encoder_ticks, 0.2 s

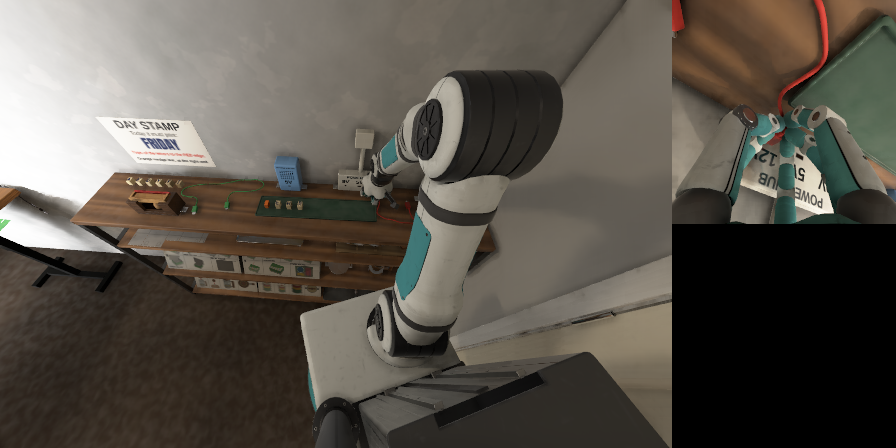R joints 15 12 128 -7 16 -61, 543 -140 33, 38 -14 -92, 59 80 12, 10, tips 0 -11 142, 13 -6 145, 5 7 142, -7 17 146, -15 -9 146. Torso joints 627. Base. Camera 11 166 683, 55 -16 -82, -28 -96 0
2222,2188,3505,1970,2232,1349,10,0,-11,142,13,-6,145,5,7,142,-7,17,146,-15,-9,146,627,0,0,2048

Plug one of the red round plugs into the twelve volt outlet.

2223,2187,3507,1970,2230,1349,0,0,-12,141,6,-2,138,4,6,138,-3,5,138,-6,-2,138,627,0,0,2048
